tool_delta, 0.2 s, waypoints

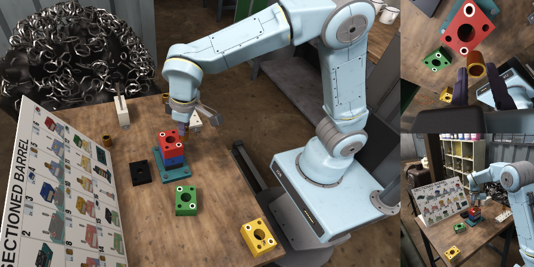R -14 497 493, 0 100 0, 28 0 96, 26. Base. Camera 667, 5 72 70, 100 -7 0

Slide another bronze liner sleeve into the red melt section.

R533496506500501515474
